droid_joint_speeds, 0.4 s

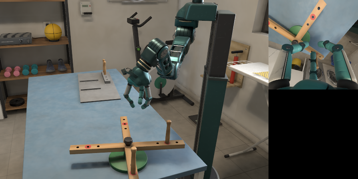R joints -77 64 69 -31 -103 -144, 263 556 212, 0 0 -100, -90 -44 0, 32, tips 0 -24 152, 21 12 153, -21 12 152. Torso joints 632. Base. Camera 133 1463 673, 15 -91 -40, -99 -17 2

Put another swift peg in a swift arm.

[0.43, -0.10, 0.18, 0.08, -0.03, -0.12, 0.78, 0.000, 0.000, 0.000, 0.000, 0.000, 0.000, 0.000, 0.000, 0.000, 0.000, 0.000, 0.000, 0.000]
